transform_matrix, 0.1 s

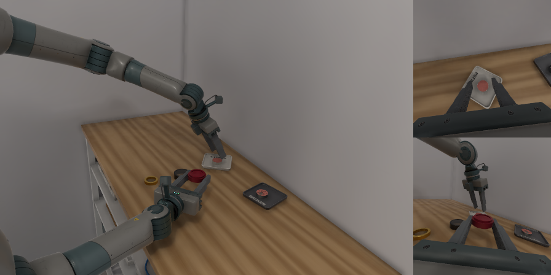R 646 128 885, 74 67 -4, 67 -74 0, 56. L 802 288 874, 47 3 -88, 6 -100 0, 57. Base. Camera 255 -688 1433, 41 81 -41, 90 -43 5
right matrix: 0.028 0.672 0.740 0.646 0.025 -0.740 0.672 0.128 0.999 0.000 -0.037 0.885; gripper: 0.056
left matrix: 0.880 0.063 0.471 0.802 0.054 -0.998 0.033 0.288 0.472 -0.004 -0.882 0.874; gripper: 0.057
base: 0.000 0.000 0.000

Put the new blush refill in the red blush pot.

right matrix: 0.027 0.672 0.740 0.646 0.024 -0.740 0.672 0.128 0.999 -0.001 -0.036 0.885; gripper: 0.046
left matrix: 0.880 0.063 0.471 0.802 0.054 -0.998 0.033 0.288 0.472 -0.004 -0.882 0.869
